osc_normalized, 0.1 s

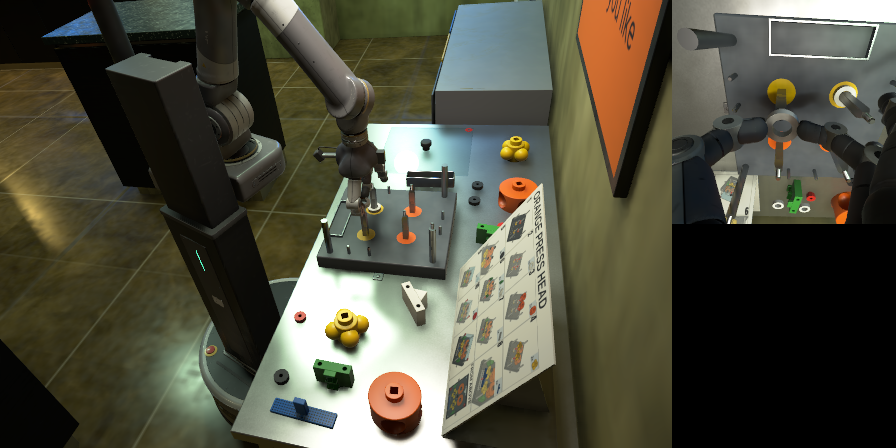R 105 -391 141, 0 0 -100, 93 37 0, 28, tips 0 -29 158, 30 105 171, 0 23 160, -30 109 169. Base. Camera -629 -1000 863, 56 54 -63, 61 -78 -14

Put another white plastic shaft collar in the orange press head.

[-0.003, 0.002, -0.007, 0.000, 0.000, 0.000, 0.82, 0.000, 0.000, 0.000, 0.000, 0.000, 0.000, 0.000, 0.000, 0.000, 0.000, 0.000, 0.000, 0.000, 0.000, 0.000]
